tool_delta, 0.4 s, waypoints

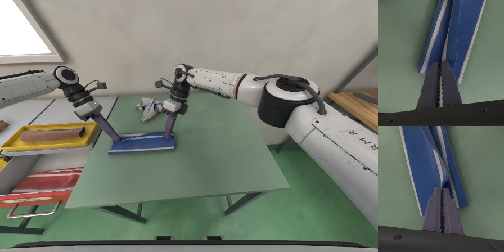R -96 435 340, -32 89 -32, 32 42 85, 3. L -315 433 325, 37 89 -26, 46 -42 -78, 5. Base. Head 0 48. Camera 1316, 0 74 67, 100 0 0

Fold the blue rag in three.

R502506490500500500523 L501495489500500500521
